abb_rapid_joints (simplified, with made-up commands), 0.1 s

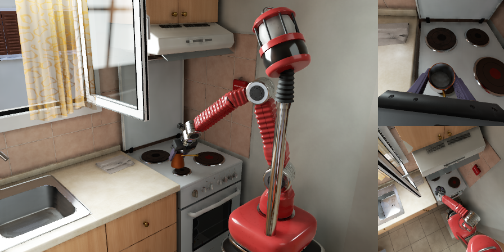R joints -20 12 120 127 -23 78, 603 121 66, 60 -12 -79, -21 -98 -2, 65. Camera -719 1226 860, 70 -63 -33, -67 -74 1
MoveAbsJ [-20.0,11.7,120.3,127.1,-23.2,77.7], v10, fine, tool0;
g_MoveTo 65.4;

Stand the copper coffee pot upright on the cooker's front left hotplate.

MoveAbsJ [-17.1,11.9,122.6,120.9,-21.2,83.4], v300, fine, tool0;
g_MoveTo 51.6;
